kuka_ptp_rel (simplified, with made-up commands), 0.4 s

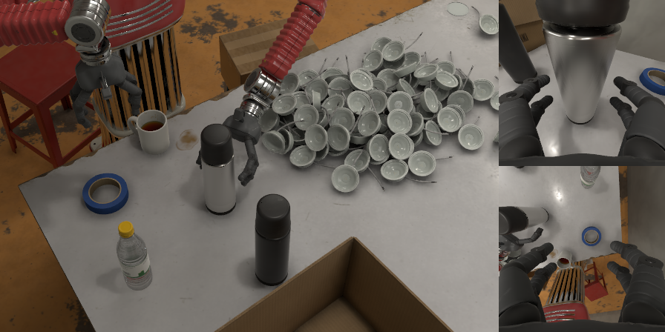R joints 124 45 -100 98 112 -99 155, 496 -236 371, -1 0 -100, -22 -98 0, 85, tips 18 -50 146, 18 51 146, -18 50 147, -18 -51 146. L joints 91 33 -123 101 -53 -16 -132, 573 -21 109, 48 -79 -38, -86 -51 0, 96, tips 18 55 146, 18 -56 146, -18 -56 146, -18 56 146. Torso joints 404. Camera 1494 -514 1402, -54 33 -78, 54 84 -1

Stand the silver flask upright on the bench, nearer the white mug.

R: PTP_REL {A1 -0.01, A2 0.04, A3 -0.01, A4 -0.01, A5 -0.01, A6 0.01, A7 -0.05}
R: GRIP(85.2)
L: PTP_REL {A1 5.14, A2 8.33, A3 -2.63, A4 9.04, A5 0.39, A6 0.78, A7 -1.63}
L: GRIP(95.5)
